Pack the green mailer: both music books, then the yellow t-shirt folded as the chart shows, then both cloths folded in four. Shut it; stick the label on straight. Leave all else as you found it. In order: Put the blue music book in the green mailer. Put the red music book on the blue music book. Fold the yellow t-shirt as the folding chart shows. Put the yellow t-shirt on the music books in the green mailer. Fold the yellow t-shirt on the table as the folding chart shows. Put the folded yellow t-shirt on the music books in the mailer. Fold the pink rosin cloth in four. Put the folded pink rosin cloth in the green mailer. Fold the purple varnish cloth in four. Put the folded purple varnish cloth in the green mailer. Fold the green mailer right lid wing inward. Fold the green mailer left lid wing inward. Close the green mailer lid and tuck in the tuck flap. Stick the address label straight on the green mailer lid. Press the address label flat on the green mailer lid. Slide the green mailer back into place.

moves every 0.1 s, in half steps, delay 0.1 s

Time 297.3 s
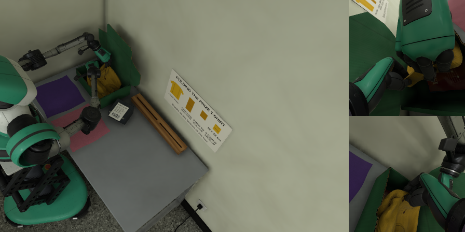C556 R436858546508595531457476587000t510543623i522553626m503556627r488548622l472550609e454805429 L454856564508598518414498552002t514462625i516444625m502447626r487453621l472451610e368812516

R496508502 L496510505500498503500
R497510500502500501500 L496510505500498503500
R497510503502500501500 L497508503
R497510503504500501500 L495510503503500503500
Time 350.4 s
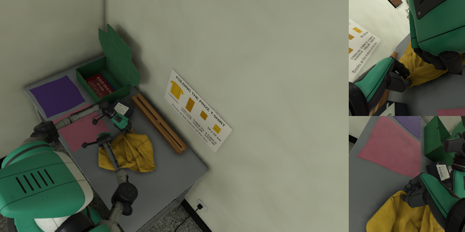C556 R469880430515598486470518594008t515536624i521560626m504559625r488557621l472559609e505811339 L497877456530595501420525555009t515465624i521441625m504442625r488442622l473441609e404827416

Ri500499500 Lt501500500r500499500
Rt500497500i500503500m500504500r500504500l500505500 Lt501503500i500496500m500496501r500495500l500495500
Lm500496500
Lm500496500
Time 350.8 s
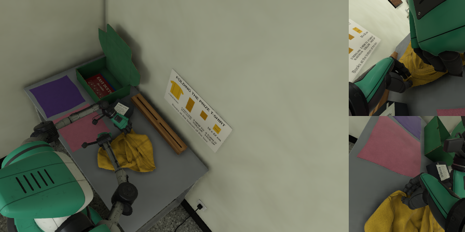C556 R469880430515598486470518594015t515532624i521562625m504562625r487562621l473564609e505811339 L497877456530595501420525555015t515468625i521439625m504439625r487438622l473435609e404827416

hold
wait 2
R500498500t500495500i500504500m500504500r500505500l500504500 L500498500t500504500i500495500m500496500r500496500l500496500
hold
L500496500
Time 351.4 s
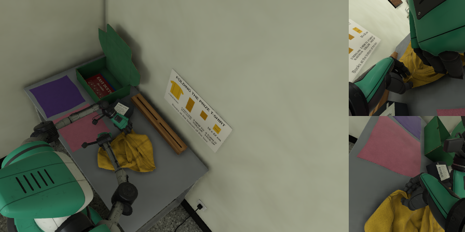C556 R469880430515598486470518594023t515528624i521566625m504566625r487567621l472568609e505811339 L497876456530595501420525555024t515472625i521434625m504434625r487434622l473431609e404827416

hold
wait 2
R500498500t500497500i500503500m500503500r500502500l500503500 Lt500503500i500498500m500497500r500497500l500497500
R500494500502502501500 L498494499
R500482497503504503500t500497500i500503500m500503500r500503500l500503500 L498484499499498502500t500503500i500497500m500497500r500497500l500497500
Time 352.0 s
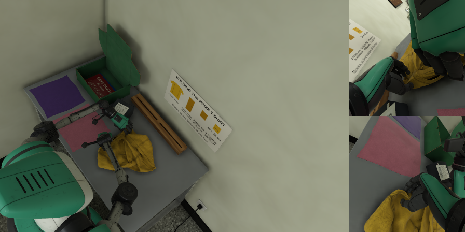C556 R469880430515598487470517594030t515525624i521569625m504569625r487569621l472571609e505811339 L497876456530595501420525555030t515475625i521431625m504431625r487430622l473428609e404827417

R504468493503506503500l500502500 L500470500499496504500
R505458488505508504500t500498500i500502500m500502500r500502500l500502500 L500458500502494507500t500502500i500498500m500498500r500498500l500498500
R506450487505510504500 L499450502501494508500
R506452487506510505500t500498500i500502500r500502500l500502500 L496452502501494508500t500502500i500499500m500498500r500498500l500498500
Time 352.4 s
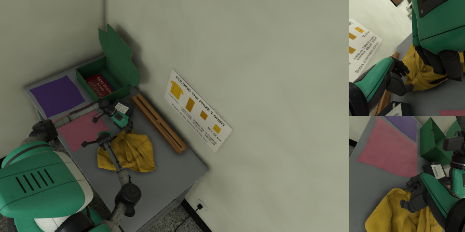C556 R469873428512599489474514596033t515523624i521571625m504571625r487572622l472574609e512810336 L497869456527596502418522552033t515477625i521429625m504429625r487428622l473426609e401824418

R507460485505510504500 L496456502501494508500i500499500
R514472480503508505500m500501500 L496464502500494506500
R522478474502508504500e539494476 L495470503500492506500
R534484463503508503500e549496468 L492474503499492507500t500501500i500499500
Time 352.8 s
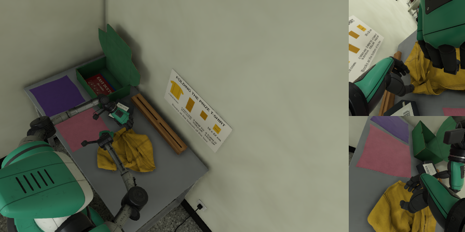C556 R472865425508599492480510597036t514521624i521572625m504572625r487573622l472575609e519809332 L496861457522598503414518549036t515478625i521428625m504427625r487427622l473425609e399821420

R542486454503510503500e555500457 L492474503499492507500
R551486443503510503500t501499500i500501500l500501500e561504444 L489474504499492504500m500499500r500499500l500499500
R559484434503510503500e561502434 L488474505499492504500
R564486425502510504500m500501500r500501500e562500424 L486476504500490506500t500501500
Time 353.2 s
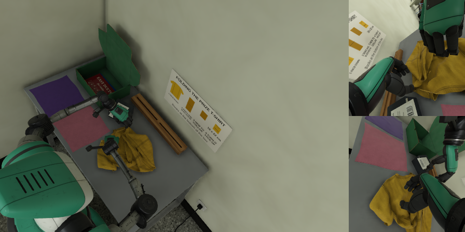C556 R481862415506600494487507599037t515521624i521573625m504573625r487573622l472575609e532809321 L493856458517598504411514543037t515479625i521427626m504427625r487427622l473425609e397819421

R567488421502510504500t500499500e560498414 L485476505500490506500
R573490418502510501500e556496406 L485478505500490506500i500499500
R577490416502510501500e550492401 L485478505499490504500
R577490413500508503500i500501500l500501500e544488396 L485478505499492504500r500499500l500499500
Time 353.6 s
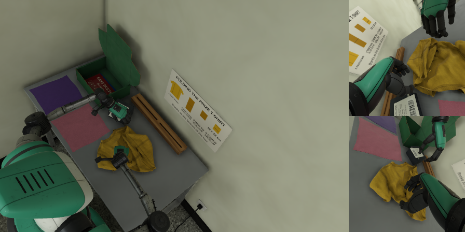C556 R496860399504600496494504600038t515520624i521573625m504574625r487574622l472576609e544808302 L490851459513599505408510537039t515480625i521426626m504426625r487426622l473424609e394816422

R577490413500508503500e537486392 L482480506499492504500
R574492416502508501500t500499500m500501500r500501500e527482391 L484480507500492506500t500501500m500499500
R573492418502508501500e518478392 L486484504499492504500
R568492424502508501500e510476398 L486484504499492504500i500499500
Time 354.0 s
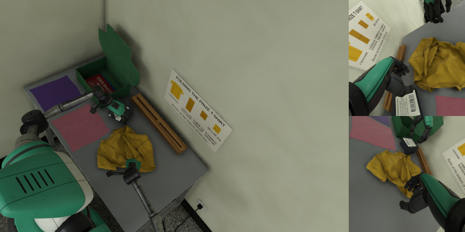C556 R511858382502600498500502600039t515520624i521574625m504574625r487575622l472577609e550805279 L487847460509599505405507531039t515480625i521426626m504426625r487425622l473423609e391814423

R564496428500508503500e503476408 L486488504499492504500
R556496437500506503500t500499500l500501500 L488488505500494503500t501501500r500499500l500499500
R550494445502504501500 L490490505500494503500
R539496457500504500500i500501500m500501500r500501500 L492492503500496503500m500499500
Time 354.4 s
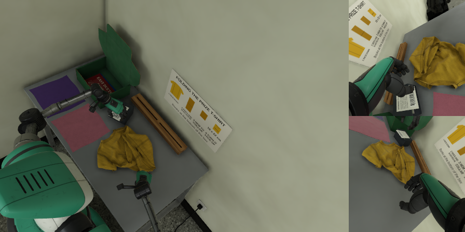C556 R524856368501600500505500600040t515519624i521574625m504575625r487575622l472577609e550800261 L484845461507600505404505526041t515481625i521425626m504425625r487425622l473423609e389812423

R530496468500504500500 L493492502t500501500
R520498480 L496494502500498500500
hold
hold
